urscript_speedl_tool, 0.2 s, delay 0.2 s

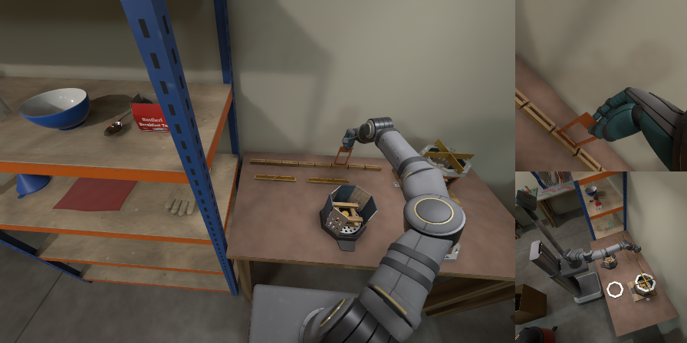R 358 547 640, 0 100 9, 7 -9 99, 8, tips 13 29 105, 18 50 105, 4 50 106. Base. Camera 668, 0 73 68, 100 0 0

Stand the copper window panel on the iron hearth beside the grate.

speedl(in_tool([0.001, 0.000, 0.003, 0.00, 0.00, 0.00]), a=5)
rq_move(255)
set_thumb([0.000, 0.004, -0.005])
set_index([0.000, -0.012, 0.000])
set_middle([0.000, 0.006, -0.004])
set_base([0.000, 0.000, 0.00])
